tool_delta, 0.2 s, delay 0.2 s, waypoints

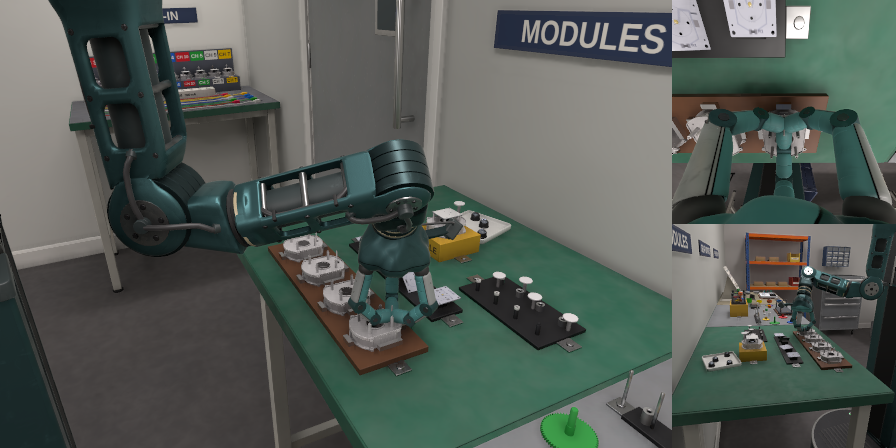R 68 404 560, 0 100 0, -9 0 -100, 0, tips 0 -7 135, 6 4 135, -7 4 135. Base. Camera 429, -1 42 91, 100 2 0

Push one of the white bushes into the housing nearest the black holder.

R500500496500500499507t500495500i504503500m496502500 B500500500
